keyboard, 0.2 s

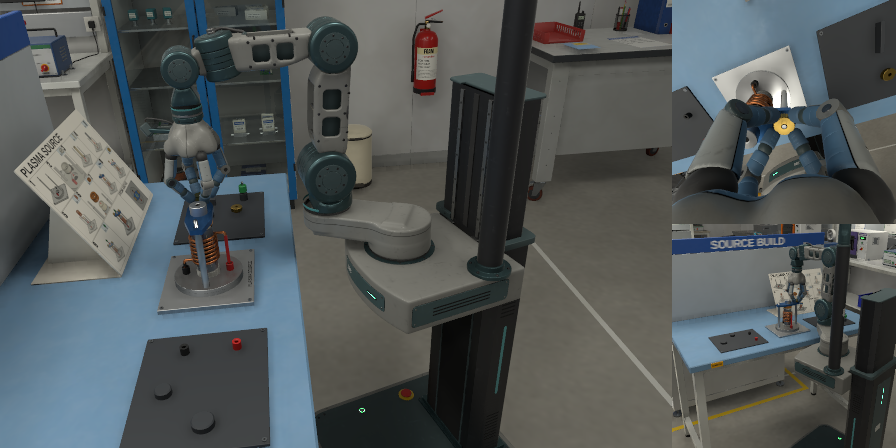R -299 489 1058, 0 100 0, 85 0 53, 24, tips 0 -21 156, 21 0 156, 0 22 156, -21 0 156. Base. Camera 1552, -1 47 88, 100 3 0

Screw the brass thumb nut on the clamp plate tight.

> r1 e1 z3 thumb 0 -8 3 index 11 1 4 middle 0 10 4 ring -12 1 5
